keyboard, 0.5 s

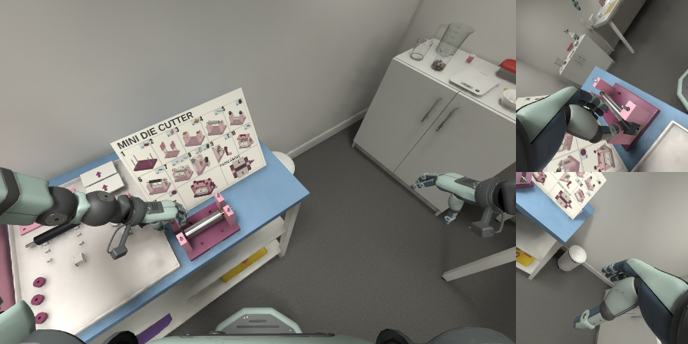R 409 502 266, 1 100 2, -35 -1 94, 81, tips 13 -10 103, 18 89 104, 4 90 105, -10 90 102. L -227 607 251, 1 100 1, -89 2 -46, 29, tips 13 -19 105, 18 -60 106, 3 -61 106, -11 -60 103. Base. Head 0 55. Camera 742, 0 82 58, 100 0 0

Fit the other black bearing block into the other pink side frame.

L> a47 r18 w21 q2 z3 thumb -1 2 0 index 0 -1 0 middle 0 -1 0 ring 0 -3 0
